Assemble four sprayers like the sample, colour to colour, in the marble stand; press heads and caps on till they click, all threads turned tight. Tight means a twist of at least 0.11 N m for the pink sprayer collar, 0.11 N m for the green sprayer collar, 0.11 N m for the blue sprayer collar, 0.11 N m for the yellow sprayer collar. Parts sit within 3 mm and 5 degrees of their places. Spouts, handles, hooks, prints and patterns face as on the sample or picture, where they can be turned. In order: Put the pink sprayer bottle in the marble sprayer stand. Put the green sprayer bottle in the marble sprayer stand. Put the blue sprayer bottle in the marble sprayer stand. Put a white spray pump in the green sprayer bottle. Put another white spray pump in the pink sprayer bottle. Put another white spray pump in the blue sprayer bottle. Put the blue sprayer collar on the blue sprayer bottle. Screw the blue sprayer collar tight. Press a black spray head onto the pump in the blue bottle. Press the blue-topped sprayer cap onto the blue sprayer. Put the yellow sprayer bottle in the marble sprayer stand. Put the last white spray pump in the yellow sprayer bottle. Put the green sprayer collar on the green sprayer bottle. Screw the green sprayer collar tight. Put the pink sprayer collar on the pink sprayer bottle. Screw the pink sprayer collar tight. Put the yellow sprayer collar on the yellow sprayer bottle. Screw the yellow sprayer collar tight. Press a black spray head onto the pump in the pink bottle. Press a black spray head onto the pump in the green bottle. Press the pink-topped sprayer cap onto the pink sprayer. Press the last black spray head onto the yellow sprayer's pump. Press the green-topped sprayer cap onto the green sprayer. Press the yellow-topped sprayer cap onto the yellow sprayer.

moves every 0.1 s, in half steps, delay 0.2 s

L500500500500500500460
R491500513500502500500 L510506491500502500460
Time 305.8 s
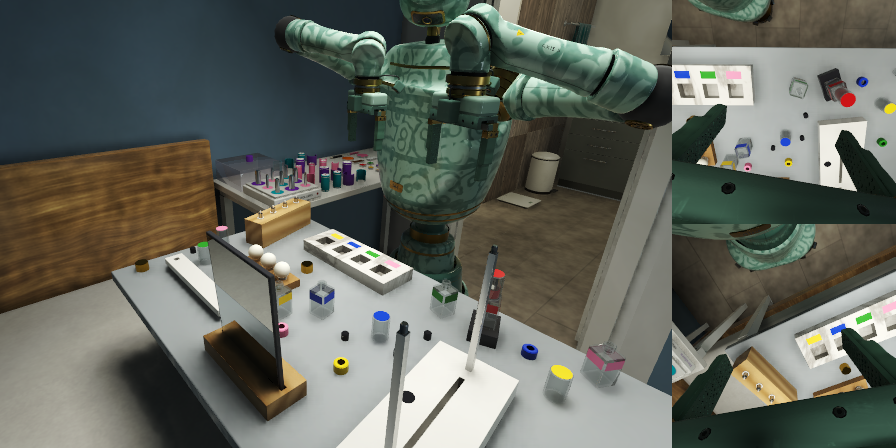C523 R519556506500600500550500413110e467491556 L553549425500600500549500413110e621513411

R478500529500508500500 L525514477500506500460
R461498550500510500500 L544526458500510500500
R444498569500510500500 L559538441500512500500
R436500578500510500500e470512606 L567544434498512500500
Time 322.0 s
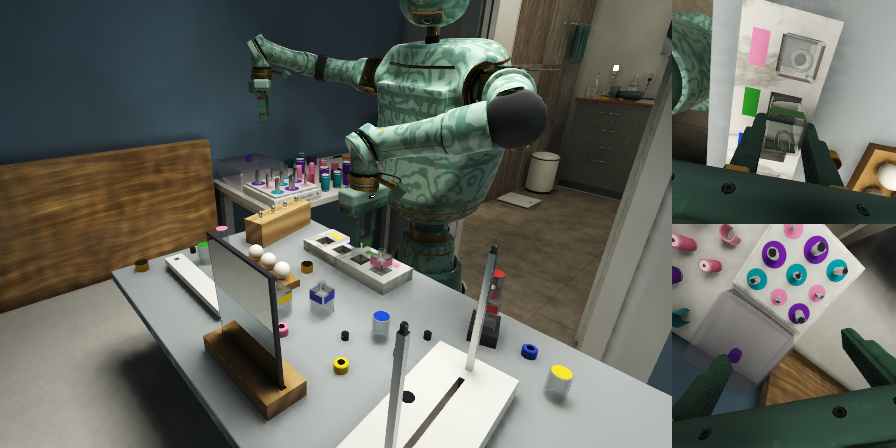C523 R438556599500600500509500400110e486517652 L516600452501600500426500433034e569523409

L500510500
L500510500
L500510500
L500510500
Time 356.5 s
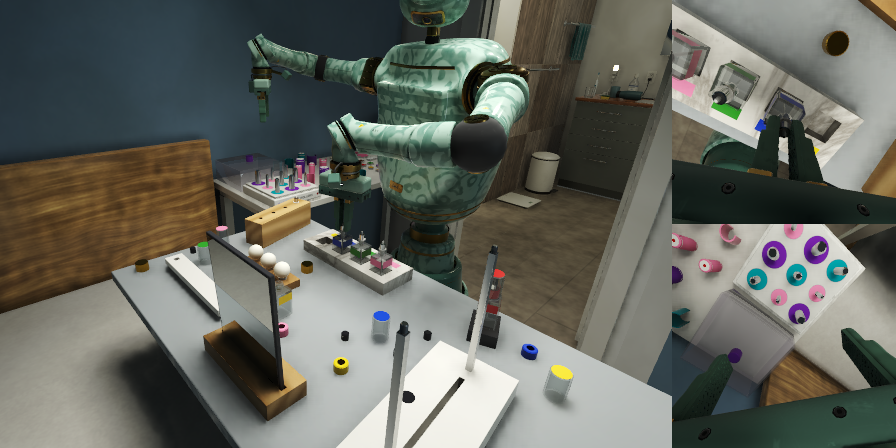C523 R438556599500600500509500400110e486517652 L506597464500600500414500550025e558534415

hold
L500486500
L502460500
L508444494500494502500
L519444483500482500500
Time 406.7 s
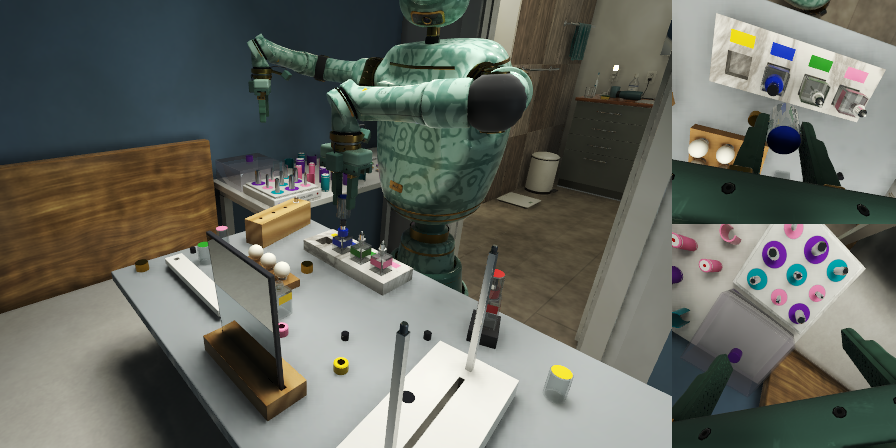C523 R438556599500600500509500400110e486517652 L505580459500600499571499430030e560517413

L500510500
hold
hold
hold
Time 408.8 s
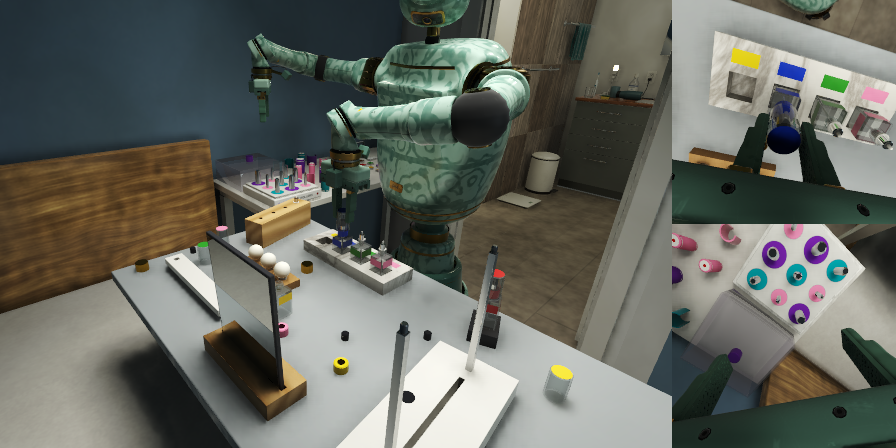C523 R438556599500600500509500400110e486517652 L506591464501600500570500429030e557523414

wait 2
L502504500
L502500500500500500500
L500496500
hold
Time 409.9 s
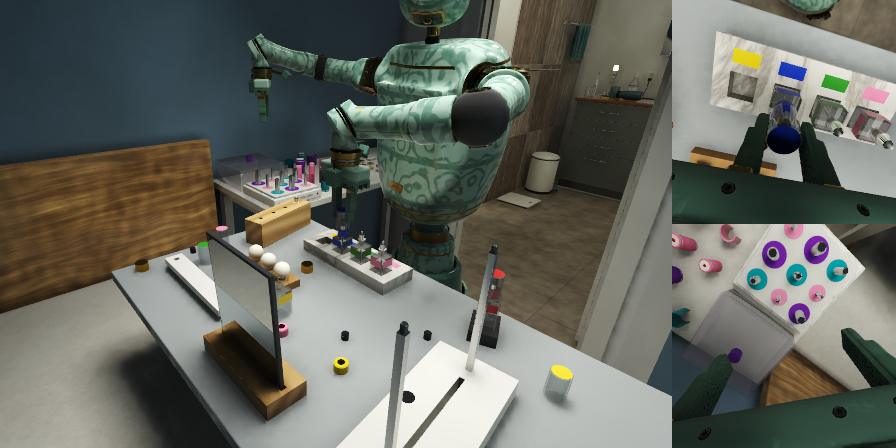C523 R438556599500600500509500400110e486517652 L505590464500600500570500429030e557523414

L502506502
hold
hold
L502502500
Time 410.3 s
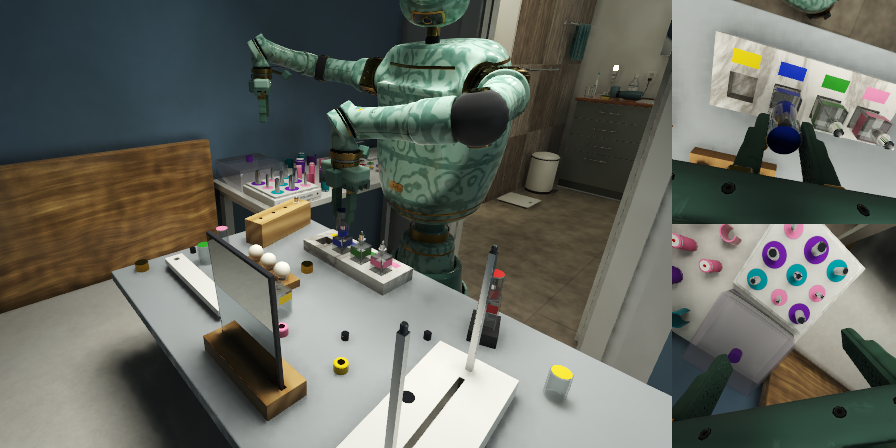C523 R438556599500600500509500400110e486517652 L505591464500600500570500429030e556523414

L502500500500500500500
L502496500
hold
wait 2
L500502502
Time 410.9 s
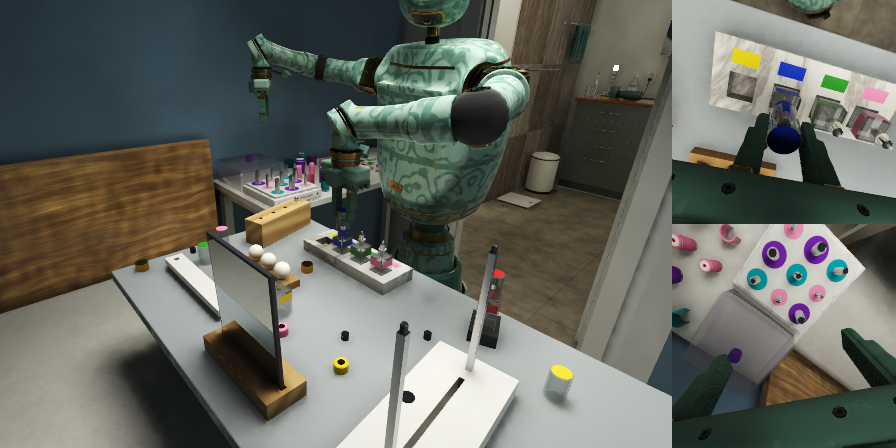C523 R438556599500600500509500400110e486517652 L506590464500600500570500429030e557523414

L500504502
L502506500
L502504500
L500502500
hold
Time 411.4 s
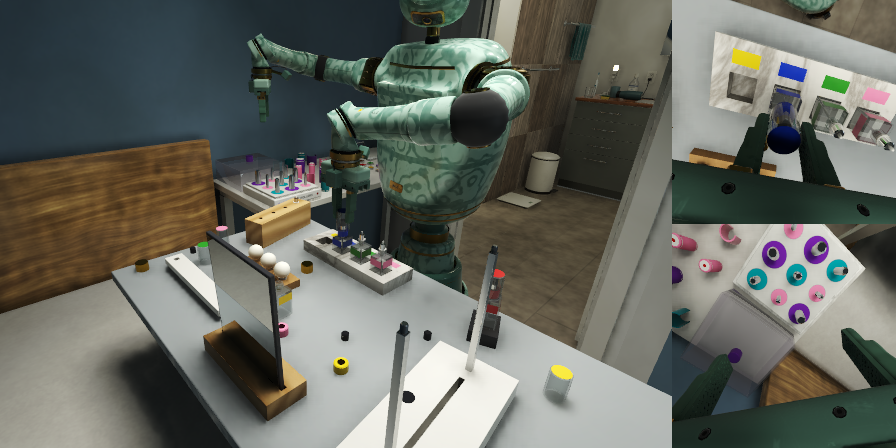C523 R438556599500600500509500400110e486517652 L506591464500600500570500429030e557524414

hold
hold
L502508500
L502516500
L500516500
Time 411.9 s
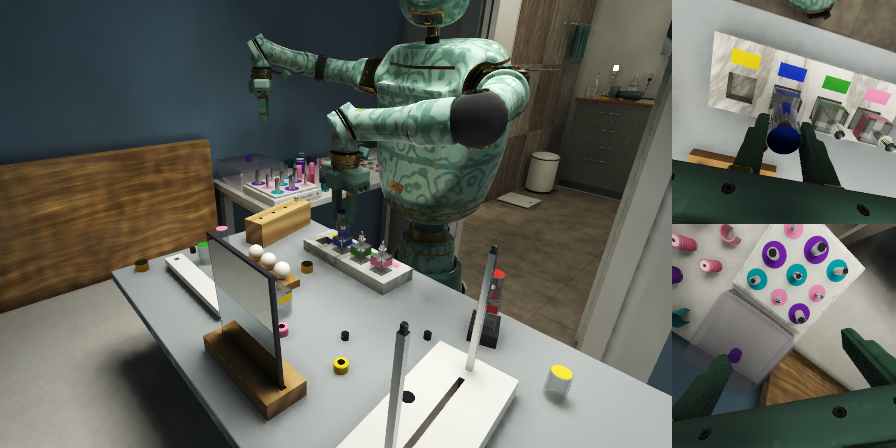C523 R438556599500600500509500400110e486517652 L506591464500600500570500429030e556524414

L500510500
L502508500
L502508500
L502512500
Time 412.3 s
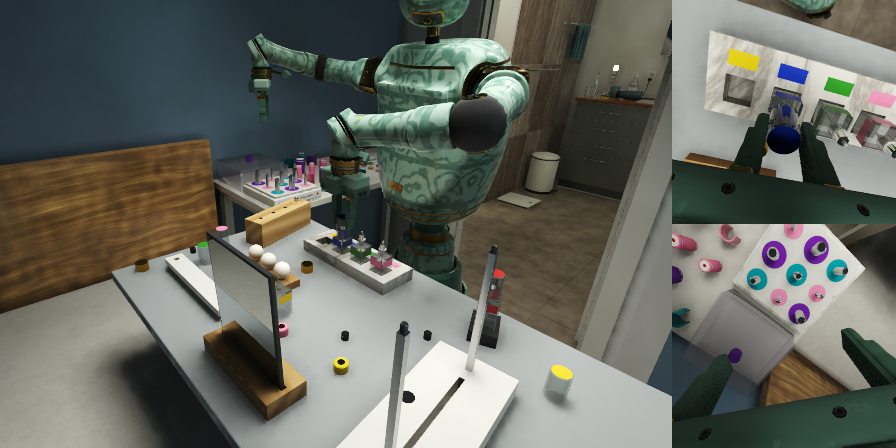C523 R438556599500600500509500400110e486517652 L506595464500600500570500429030e556526414

L502516500
L502520500
L502524500
hold
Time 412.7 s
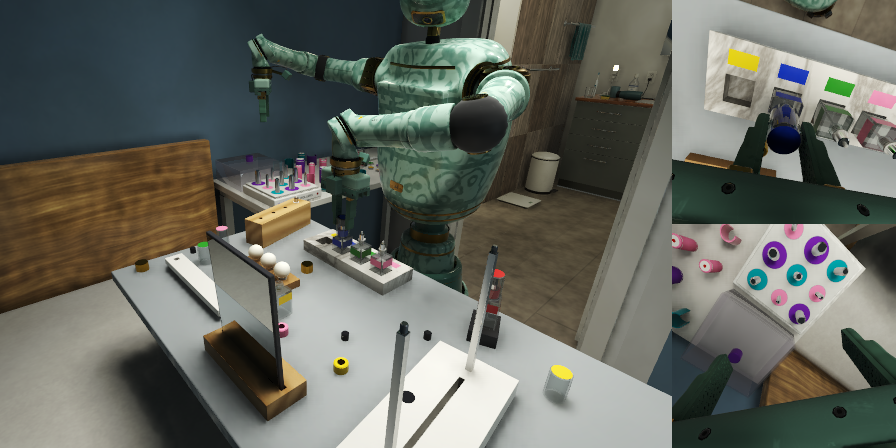C523 R438556599500600500509500400110e486517652 L506595464500600500570500429030e556526414

hold
L502512500
L502502500
hold
L502500500
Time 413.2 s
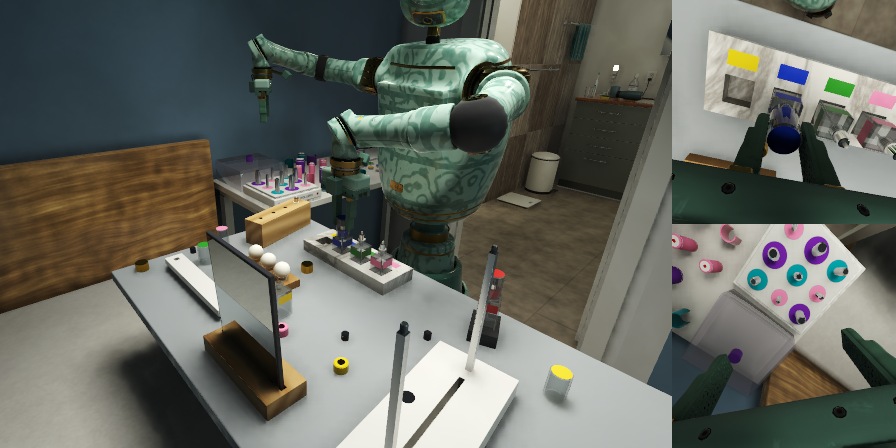C523 R438556599500600500509500400110e486517652 L506595464500600500570500429030e556526414

hold
hold
L500500500500500500512
hold
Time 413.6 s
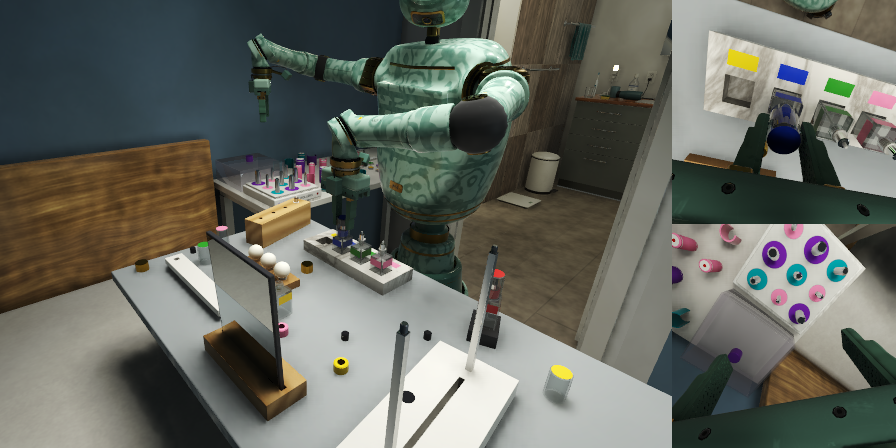C523 R438556599500600500509500400110e486517652 L506595464500600500570500429030e556526414

hold
hold
L500496500
L502476500
L502456500
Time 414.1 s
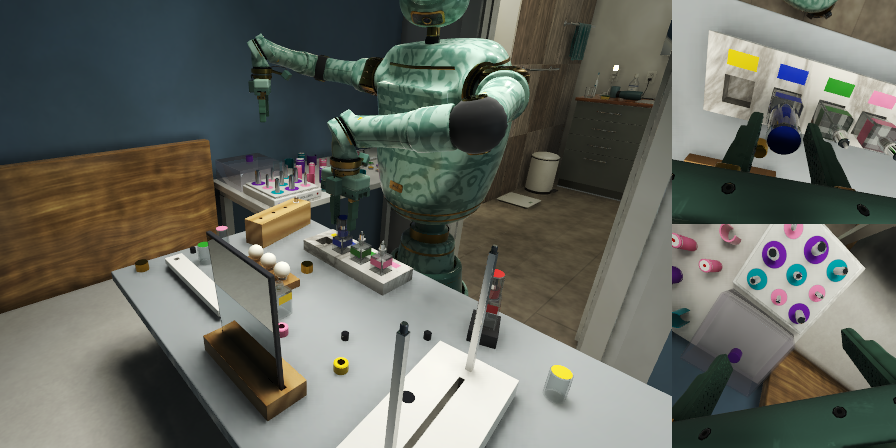C523 R438556599500600500509500400110e486517652 L506595464500600500570500429042e556526414

L500452498500506500500
L495460490500514500500
L488476465500528500500
L479492439500544498500
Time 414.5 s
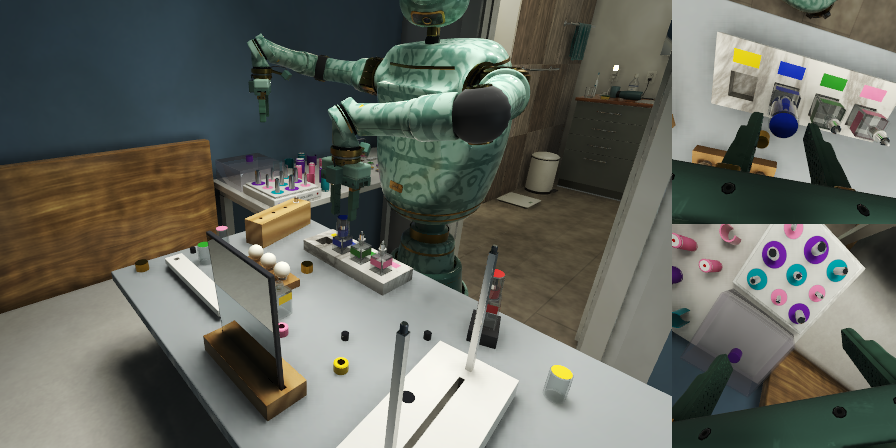C523 R438556599500600500509500400110e486517652 L506588464500600500569500427042e557521414

L472506421500554498500
L467516412500556500500
L467522410498558500500
L470522418498556500500
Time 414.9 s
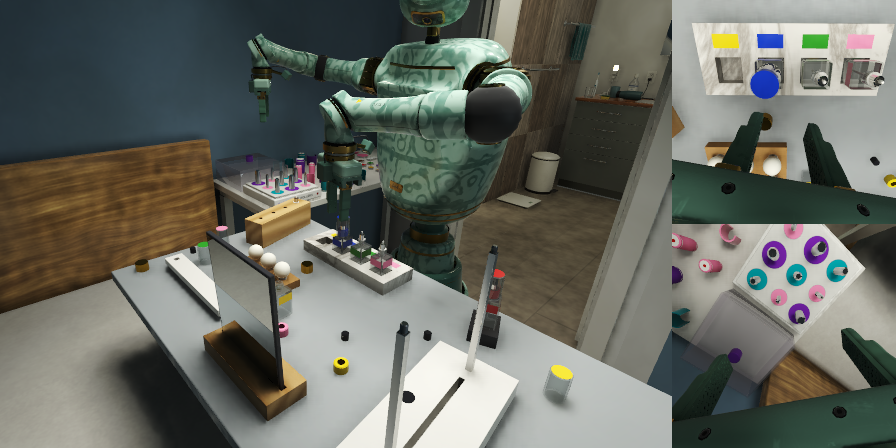C523 R438556599500600500509500400110e486517652 L500586449501600501539500408042e562524412

L479516443498544502500
L488510471498530502500
L495504488
L500500498500504500500
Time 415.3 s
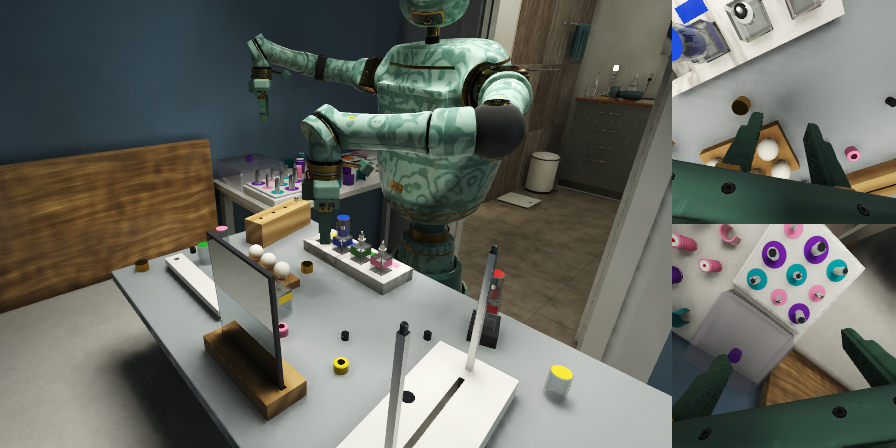C523 R438556599500600500509500400110e486517652 L495589435500600500506500400042e563528412

hold
hold
L500500500 B500501499
B502509492
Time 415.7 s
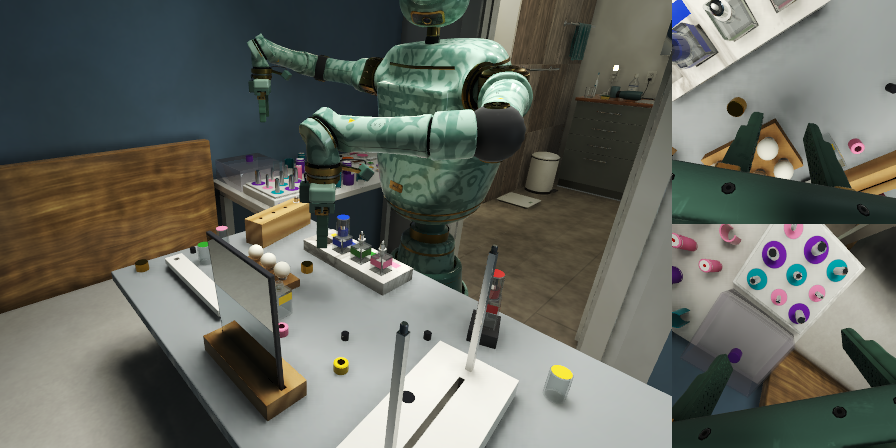C523 R438556599500600500509500400110e486517652 L494590433500600500499500400042e563528412

B505523480
B508537468
B511547460
B513551455
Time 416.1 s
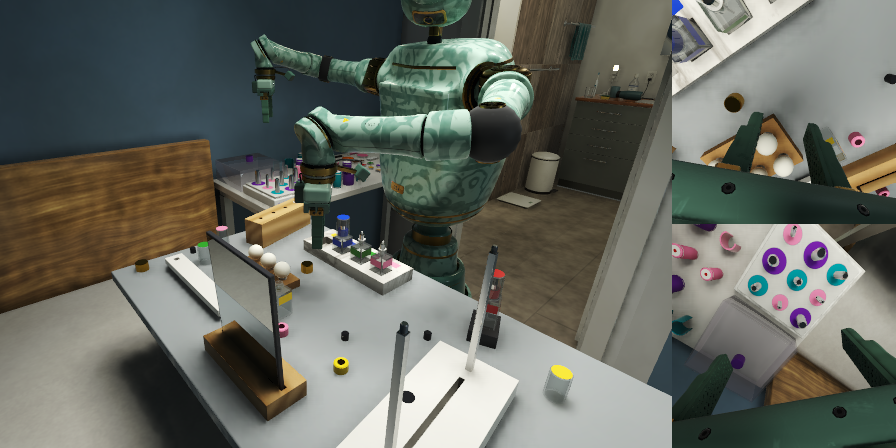C523 R442556599500600500505499400110e490517650 L492590431500600500495500400042e560528408

B512549456
B509541464
B507530475
B503515487
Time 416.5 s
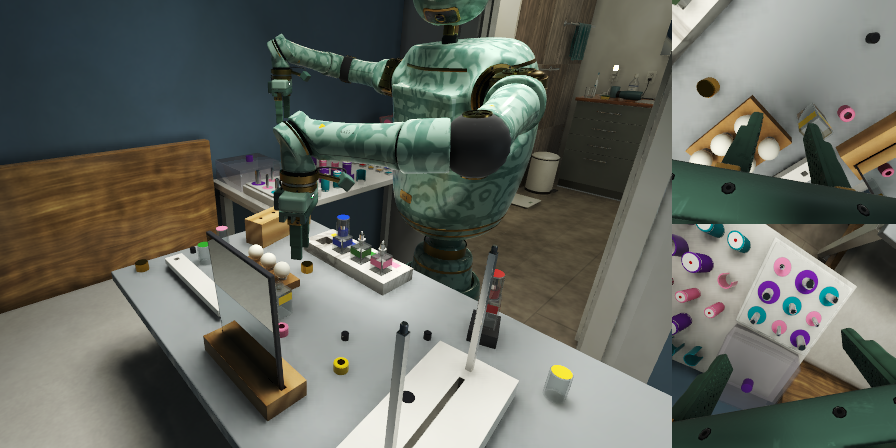C523 R456556593500600500492500400110e510517639 L483590421500600500482500402042e548528390

hold
hold
hold
hold
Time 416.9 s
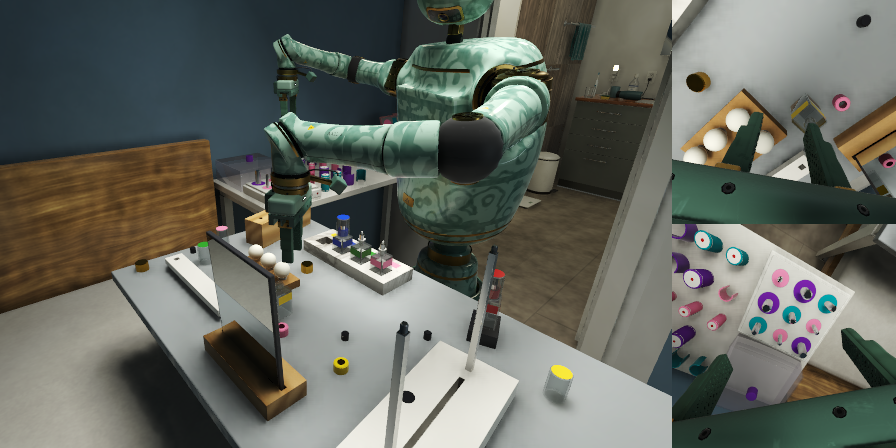C523 R460556592500600500488500401110e517517634 L481590419500600500479500402042e543529383

L495500490500516500516
L489498483500534500500
L482498469500550500500
L478502459500560500500
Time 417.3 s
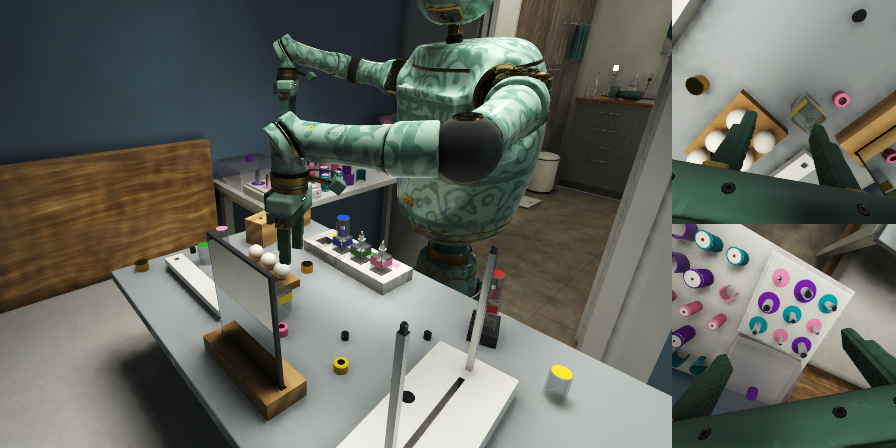C523 R460556592500600500488500401110e517517634 L480590417500600500470500404058e543529384

L482506463500554500500
L487508475500540502500
L493510488498522502500
L498512498498508502500
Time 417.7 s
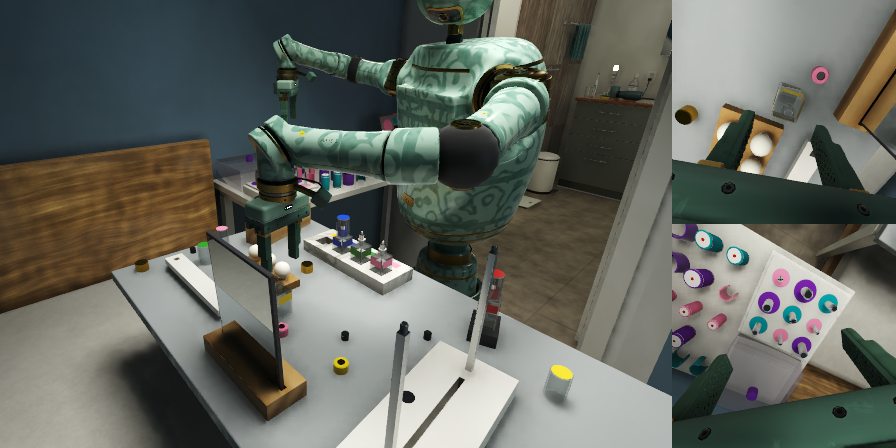C523 R460556592500600500488500401110e517517634 L475591409500600501433501425058e543532384

L500508500500502500500
hold
hold
hold
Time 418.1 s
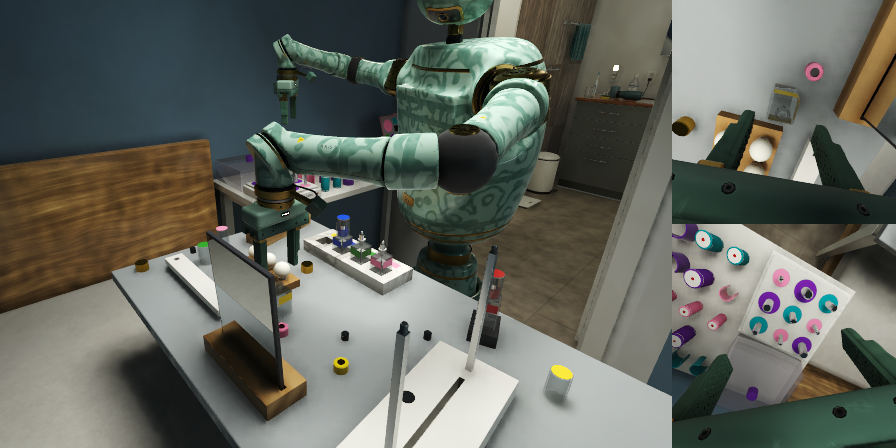C523 R460556592500600500488500401110e517517634 L475593409500600501430500428058e543533385

hold
L502520502
L502542502
L500560502
L500566502
L500552500
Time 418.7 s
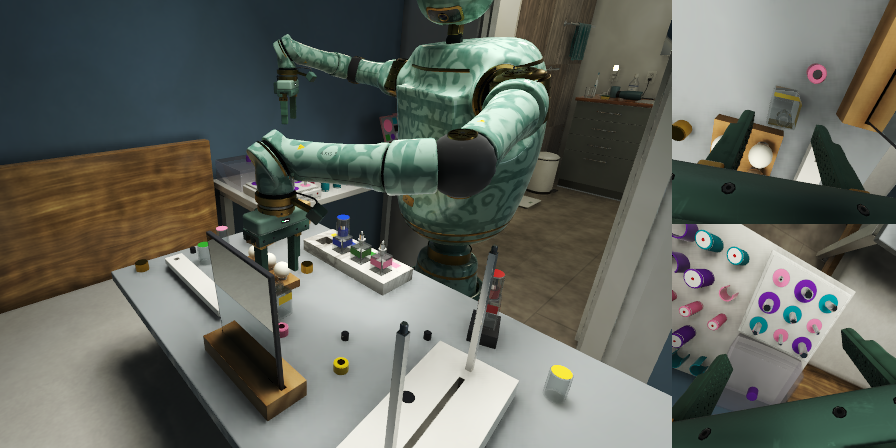C523 R460556592500600500488500401110e517517634 L475598409500600500431500428058e543535385

L502530500
L502512502
hold
L500500500
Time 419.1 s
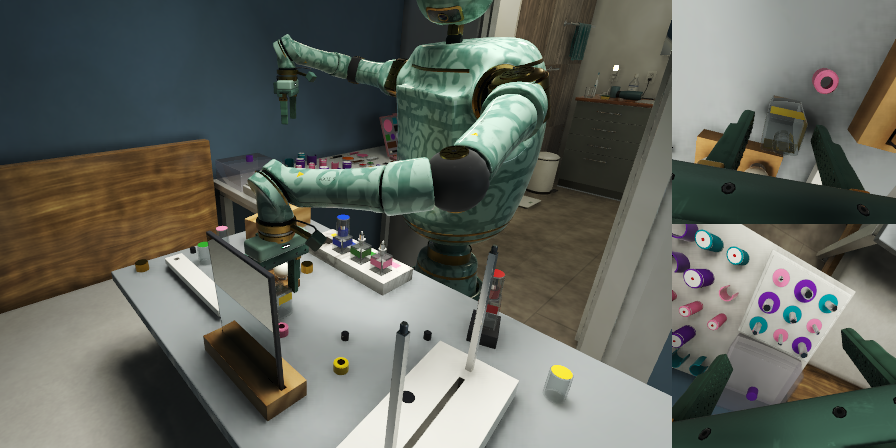C523 R460556592500600500488500401110e517517634 L475609409500600501431501428058e543541387

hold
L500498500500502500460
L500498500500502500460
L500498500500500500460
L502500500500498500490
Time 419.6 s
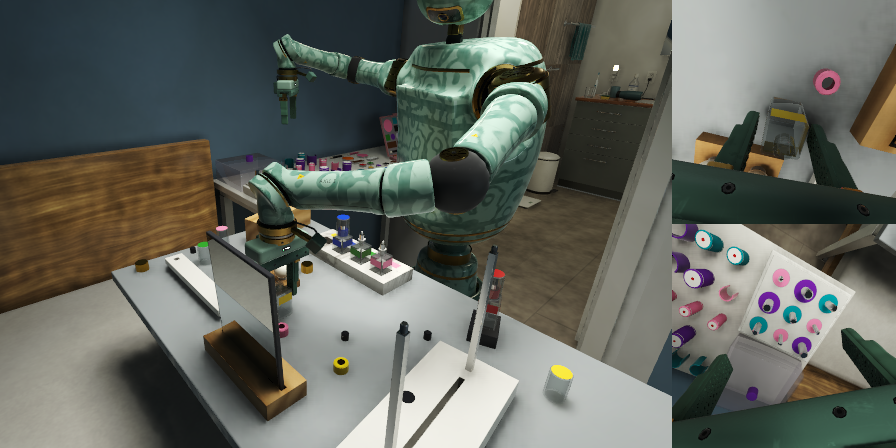C523 R460556592500600500488500401110e517517634 L475609409500600500430500429035e543541387

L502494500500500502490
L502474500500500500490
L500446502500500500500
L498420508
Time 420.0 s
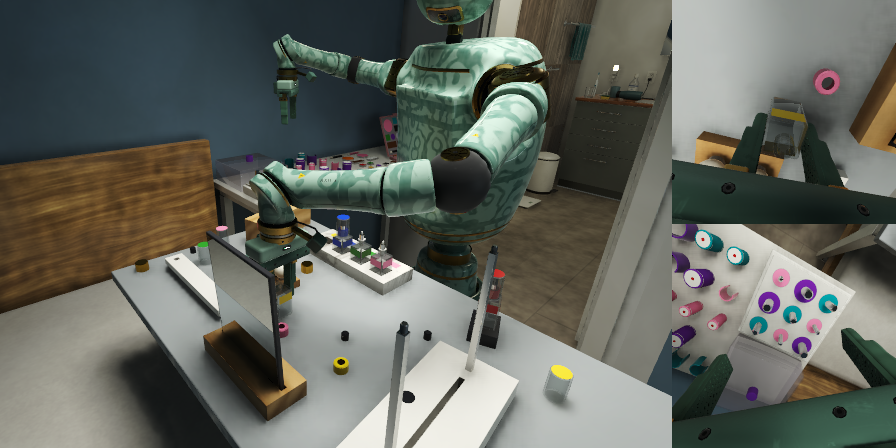C523 R460556592500600500488500401110e517517634 L475607409500600501430500428034e543540387

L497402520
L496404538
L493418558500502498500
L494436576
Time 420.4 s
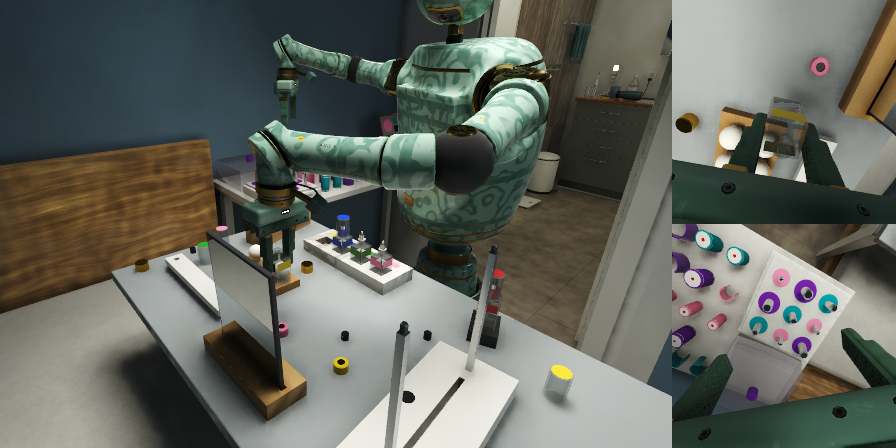C523 R460556592500600500488500401110e517517634 L474590412499600500430500428035e542533385

L499454590500504500500
L505474600
L514494603500502500500
L524508603
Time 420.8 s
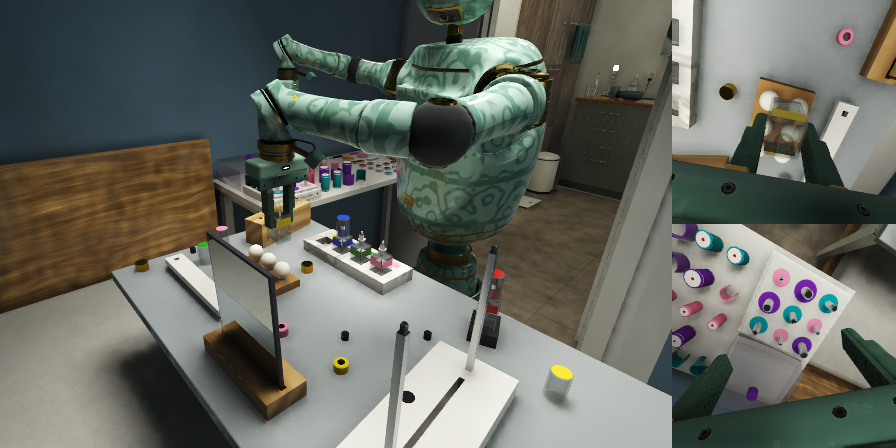C523 R460556592500600500488500401110e517517634 L473578430500600500429500430034e535525390

L533520600502502500500
L541528594502504500500
L549536590
L555544583500502500500
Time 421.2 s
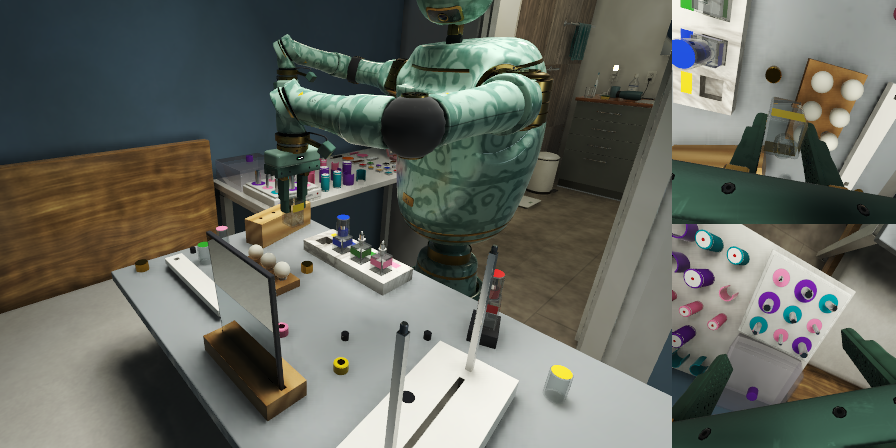C523 R460556592500600500488500401110e517517634 L479581453500600500428499431034e527524397

L558550575500504500500
L555552561
L547552548502502500500
L527540527
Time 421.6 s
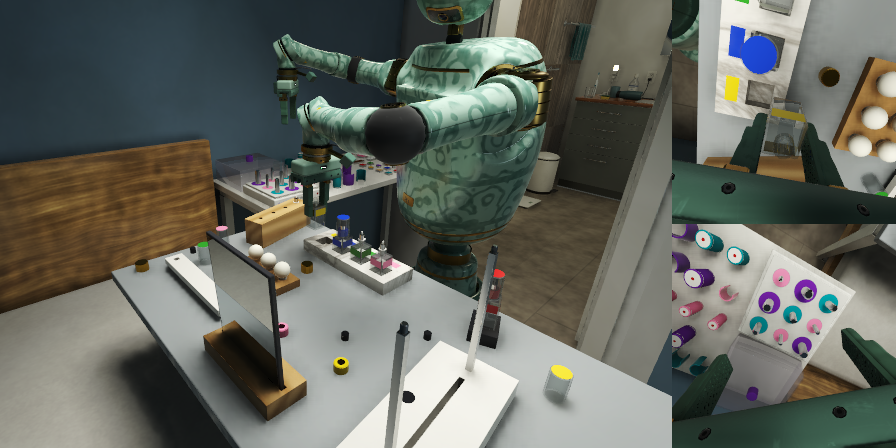C523 R460556592500600500488500401110e517517634 L491591470499600499426499433034e522529405

L510522507
L502508500
hold
hold
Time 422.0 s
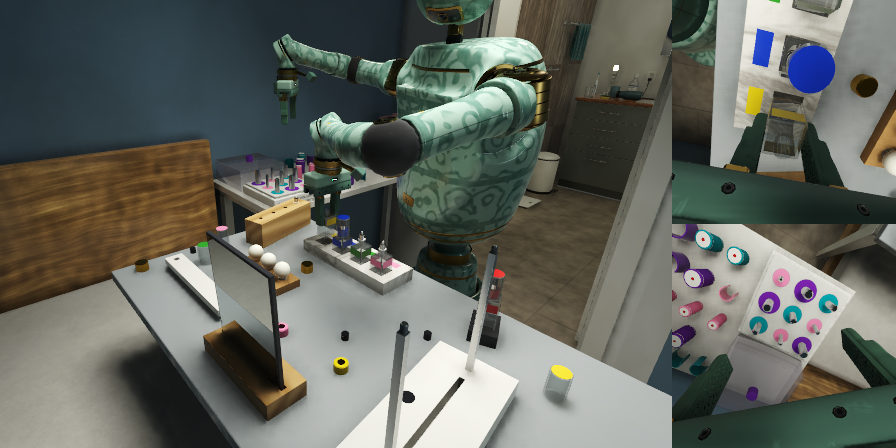C523 R460556592500600500488500401110e517517634 L496598475500600500426500433034e521535408

L500500500
L500504498
L500508496
L498510496
L498510498
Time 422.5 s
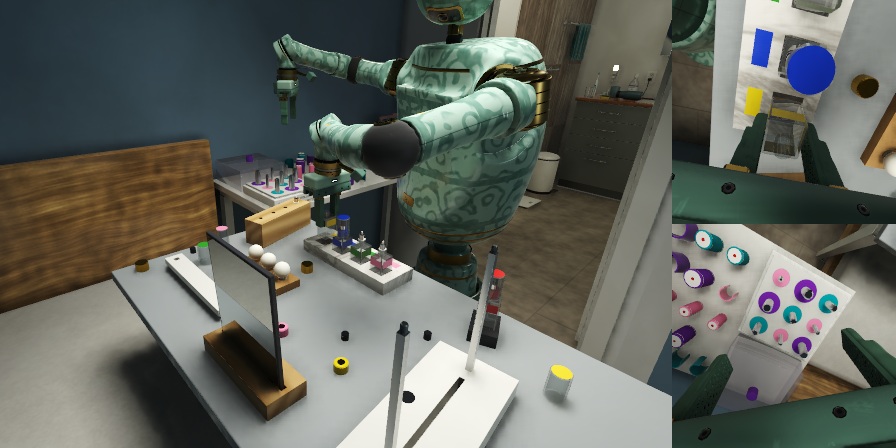C523 R460556592500600500488500401110e517517634 L496599475500600500426500433034e521535408

L500510500
L502510500
L502510500
L500510500
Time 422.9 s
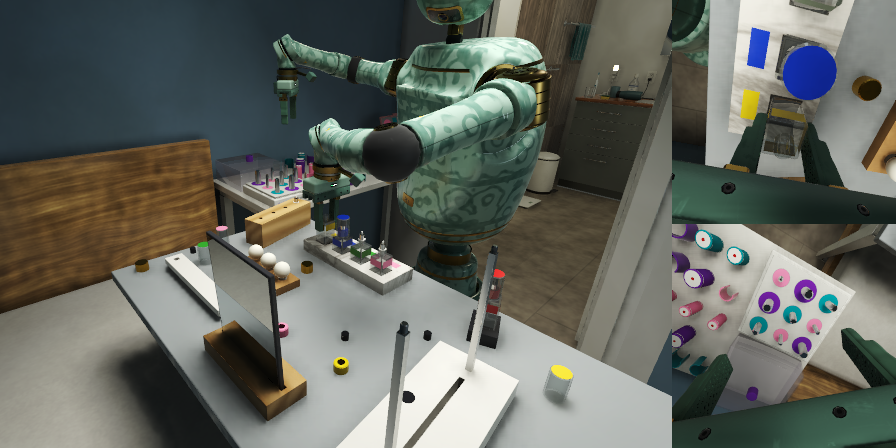C523 R460556592500600500488500401110e517517634 L495602475500600500426500433034e522537408

L500510500
L502510500
L502510500
L500510500
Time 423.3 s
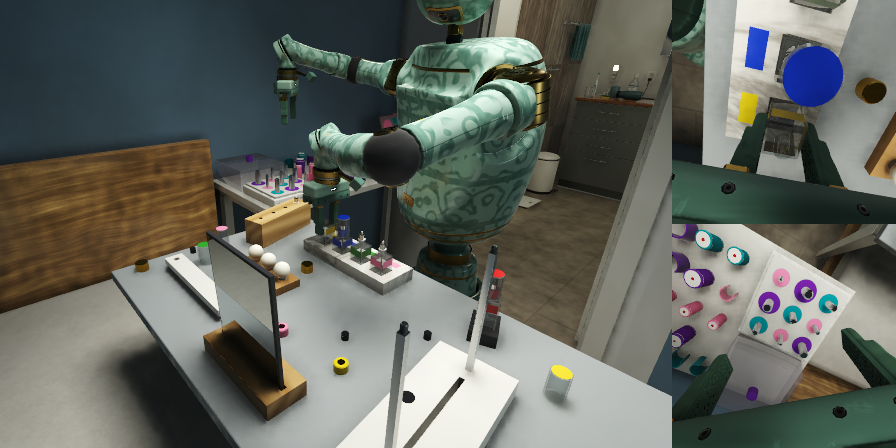C523 R460556592500600500488500401110e517517634 L495605475500600500426500433034e522539408

L500510500
L500508500
L502504500
hold
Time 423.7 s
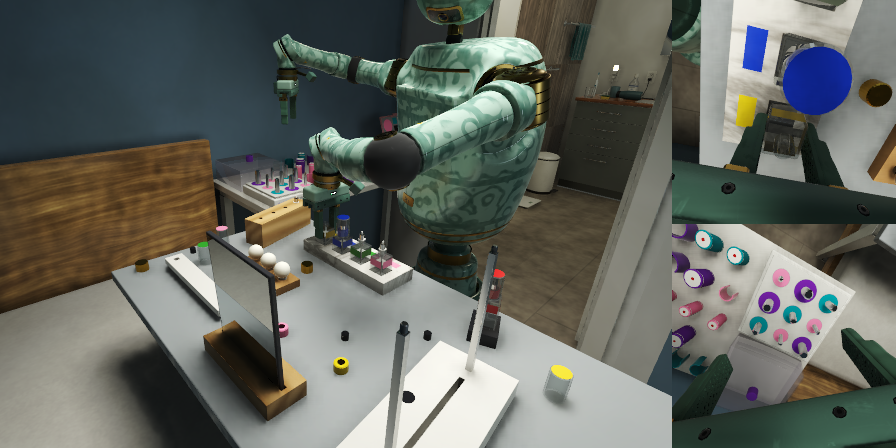C523 R460556592500600500488500401110e517517634 L495607475500600500426500433034e523540409

hold
L502502500500500500511
hold
L500500500
hold
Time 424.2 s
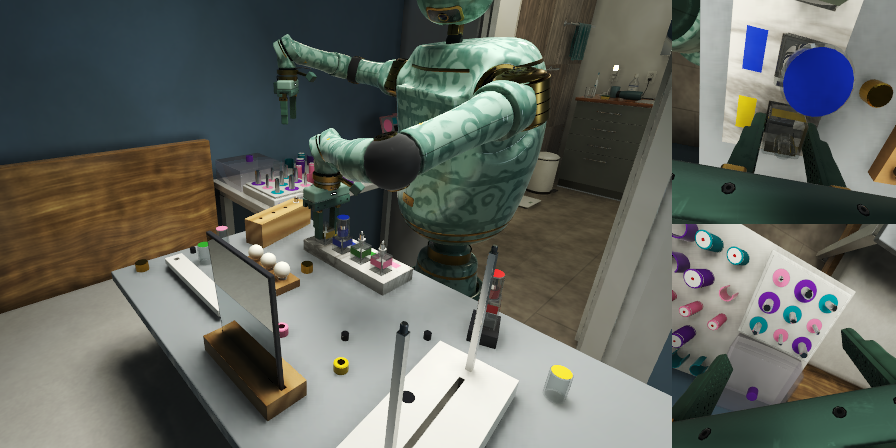C523 R460556592500600500488500401110e517517634 L495607475500600500426500433045e523541409

L500490500
L500466500
L500446500e496470494
L500436504
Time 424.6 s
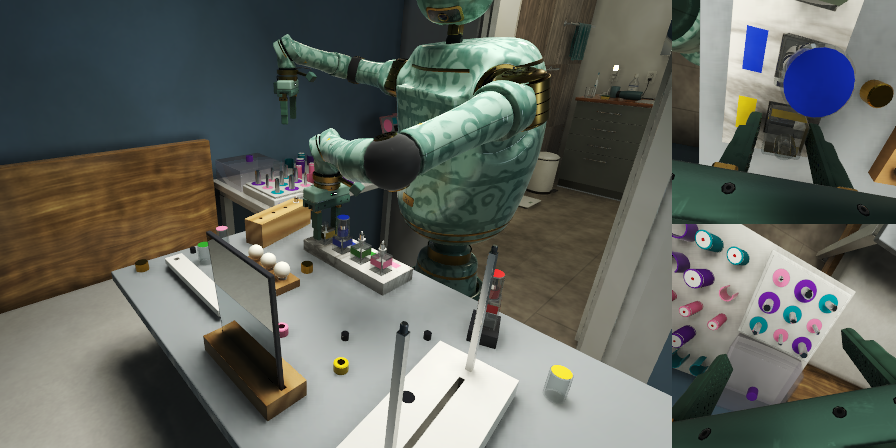C523 R460556592500600500488500401110e517517634 L495605475500600500426500433045e522538408

L495436516
L480444541
L467456566
L460466582
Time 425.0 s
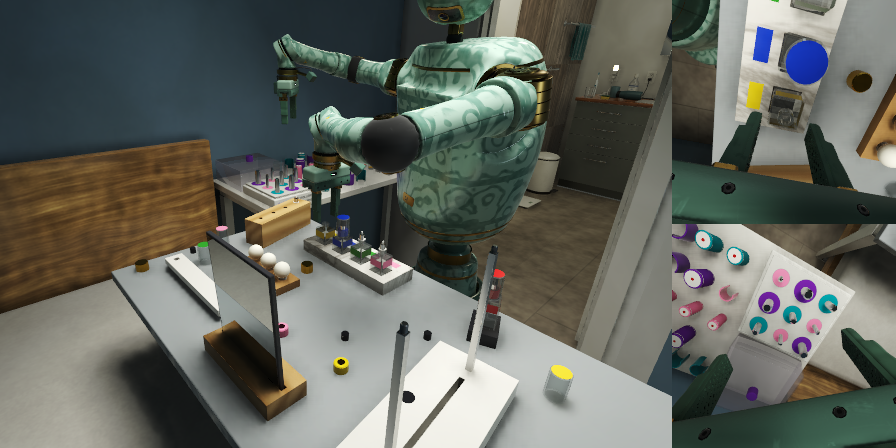C523 R460556592500600500488500401110e517517634 L495593476499600500426500433045e520532409

L457472588
L455478589
L455486589
L455494591e487510601
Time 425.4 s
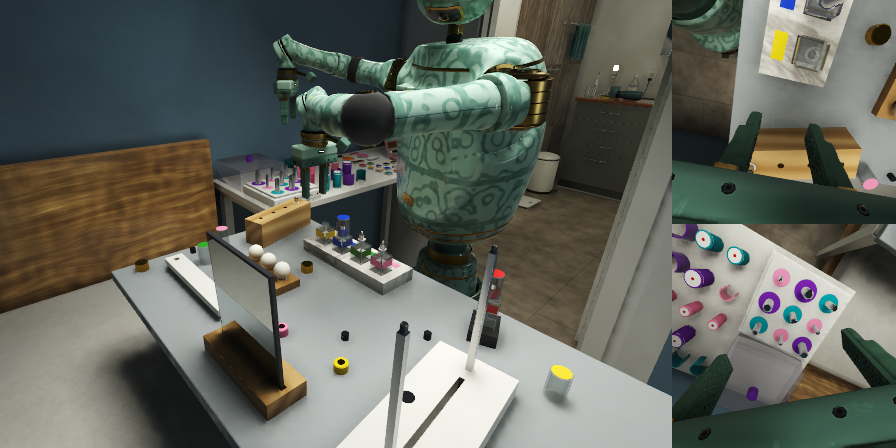C523 R460556592500600500488500401110e517517634 L486585493500600500426500433045e512525426

L460504582
L471516560
L482520535
L491522515
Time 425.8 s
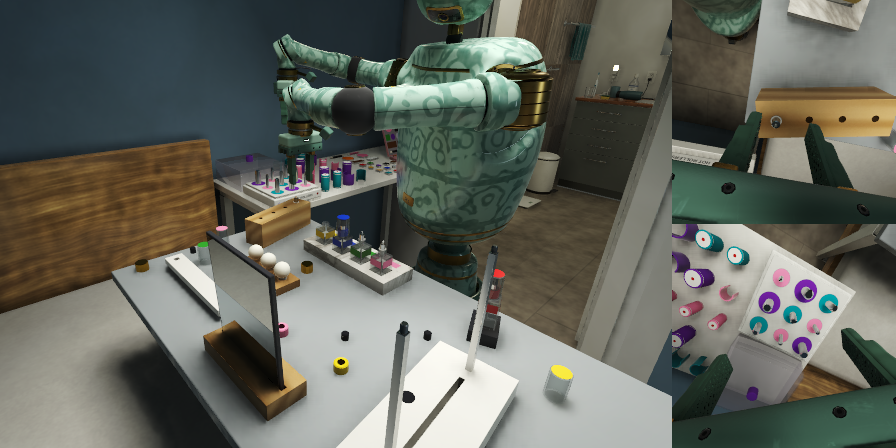C523 R460556592500600500488500401110e517517634 L475584514500600500426500433045e509527451

L496518504
hold
hold
L502500498
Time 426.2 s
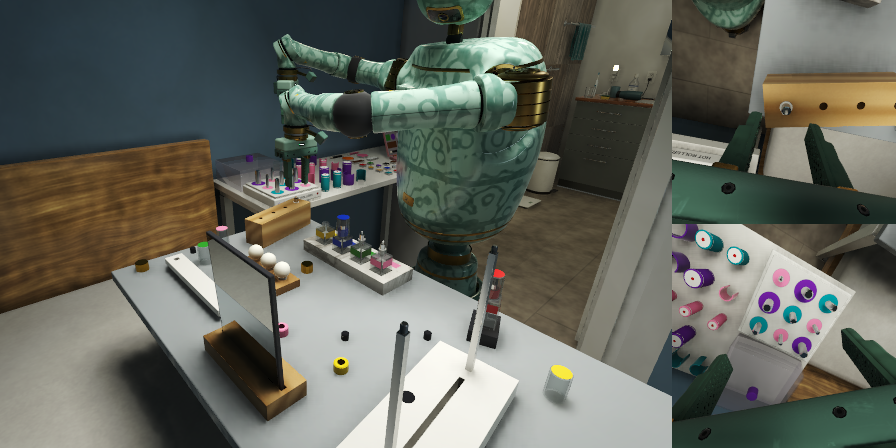C523 R460556592500600500488500401110e517517634 L473588517500600500426500433045e509529454

hold
hold
L498520498500500500485
L496540496
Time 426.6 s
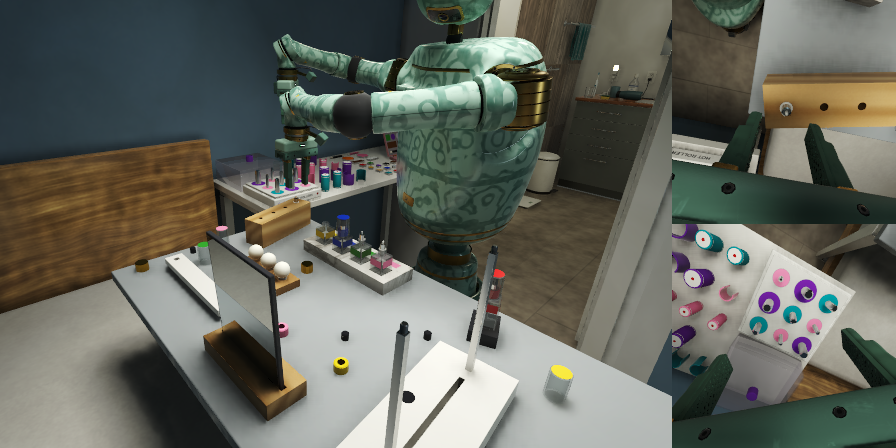C523 R460556592500600500488500401110e517517634 L473589517499600500426500433045e509529454

L498544496
L500542498
L502530500
L502518500500500500500
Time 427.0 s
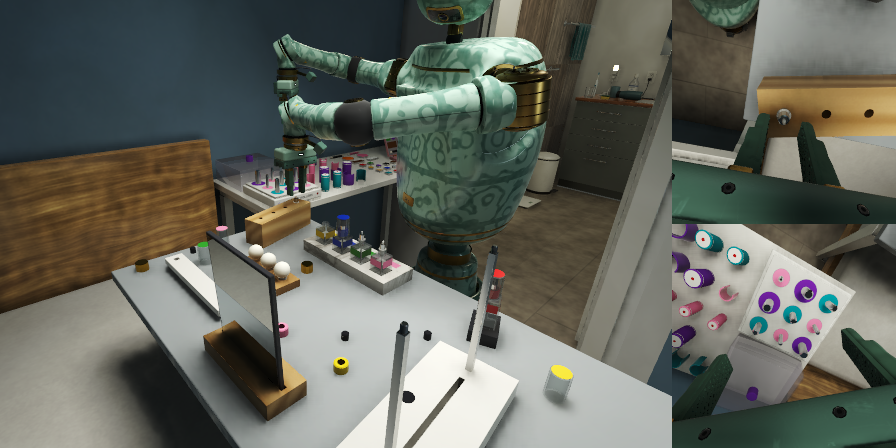C523 R460556592500600500488500401110e517517634 L473597516500600500426500433030e510535455

hold
L500502500
hold
hold
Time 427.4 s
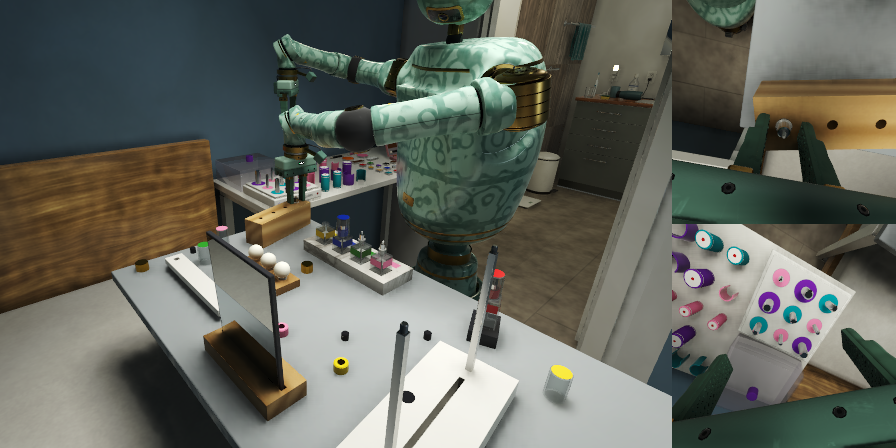C523 R460556592500600500488500401110e517517634 L473600516500600500426500433030e511537455

L502498500500500500470
hold
hold
hold
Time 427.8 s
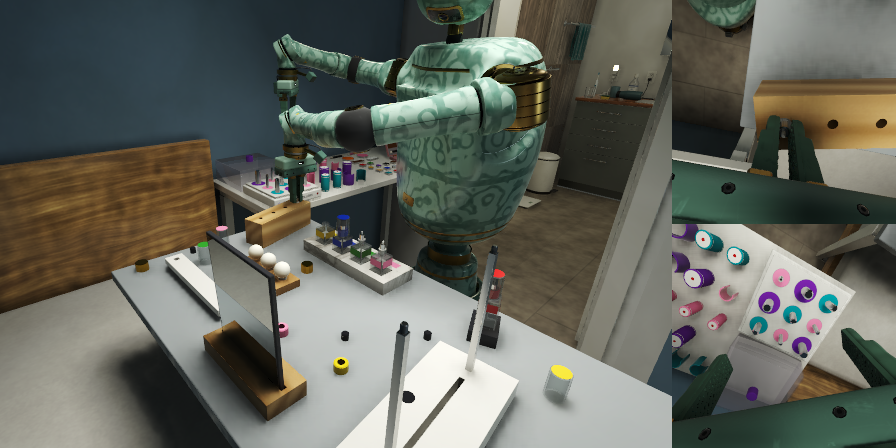C523 R460556592500600500488500401110e517517634 L473600516500600500426500433011e511537455

L500496500
L500474500
L502446500
L502418498
L504404496
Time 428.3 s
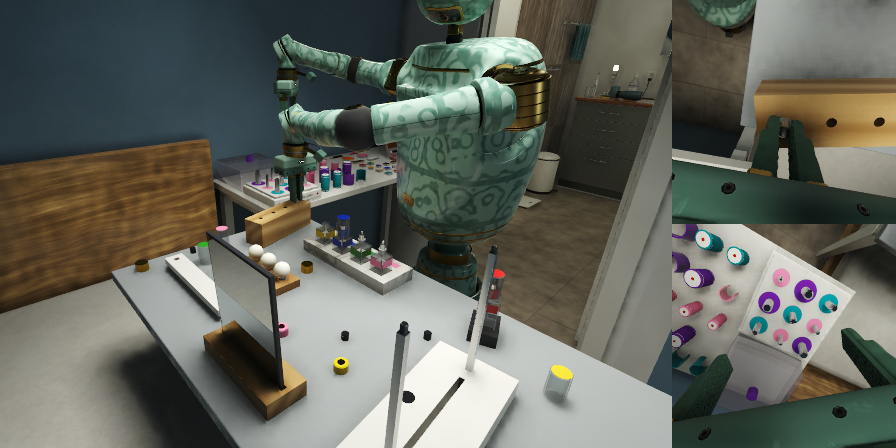C523 R460556592500600500488500401110e517517634 L473598517500600500426500433011e510535455

L511422483
L520448463500502500500
L533464436
L544472416500502498500
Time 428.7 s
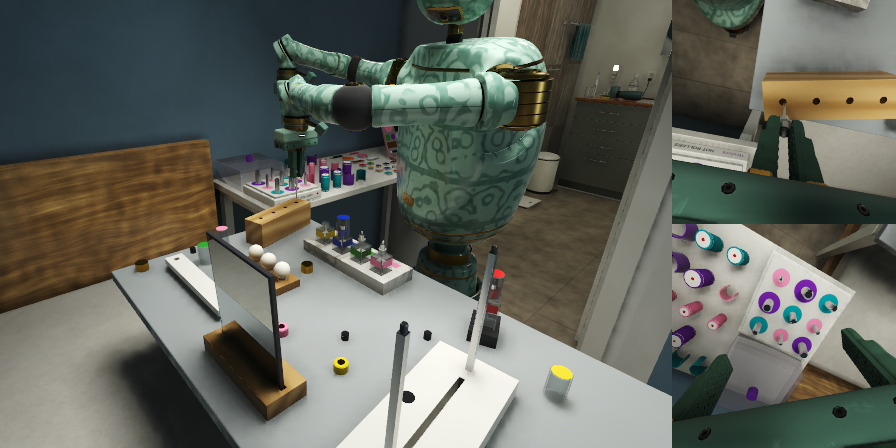C523 R460556592500600500488500401110e517517634 L474580515499600500426500433011e509524451

L551480405
L553488401500502498500
L555498401498504498500
L551506405
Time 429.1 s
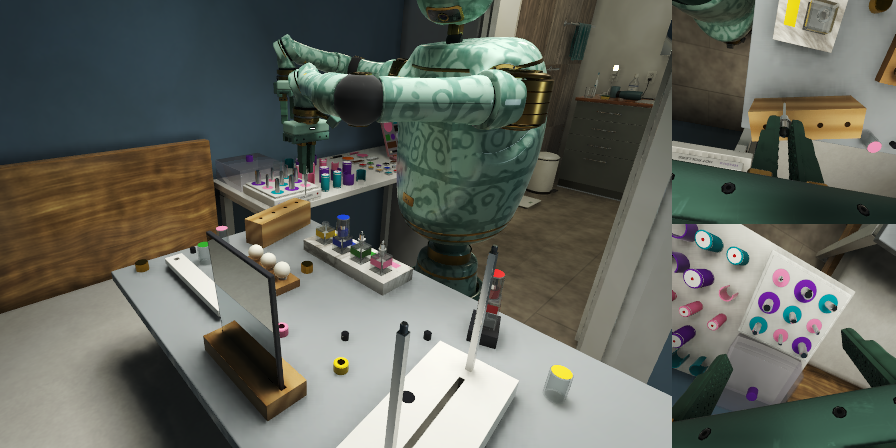C523 R460556592500600500488500401110e517517634 L483574498499600501425499434011e510519431

L540518424e534518426
L529528444500502498500
L516526471
L506518492
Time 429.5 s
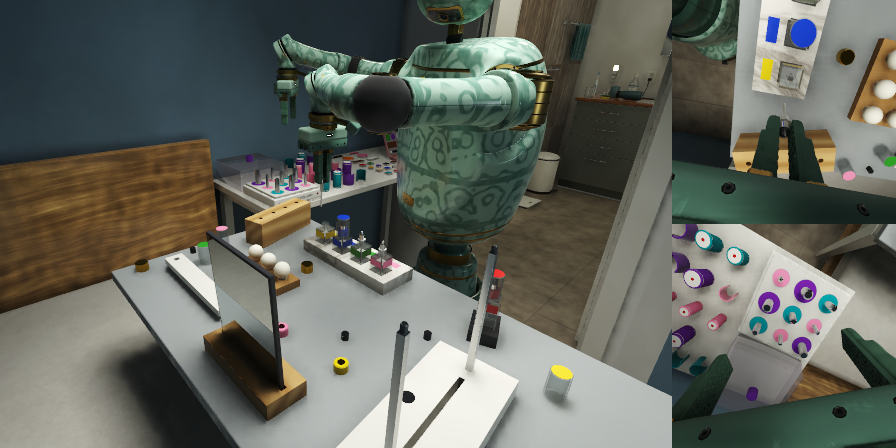C523 R460556592500600500488500401110e517517634 L494576477499600500423500436011e520521408

L502512498
hold
hold
hold
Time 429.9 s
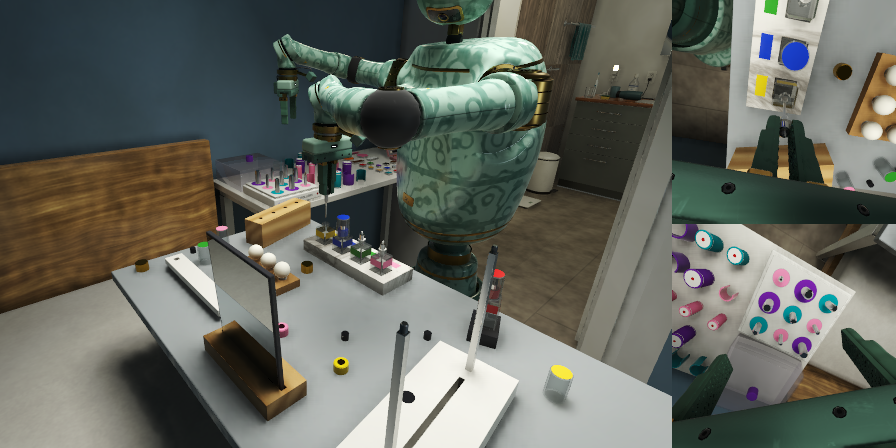C523 R460556592500600500488500401110e517517634 L495579475500600500423500436011e520523407

L502504502
L502512500502500500500
L500520500
L500526500
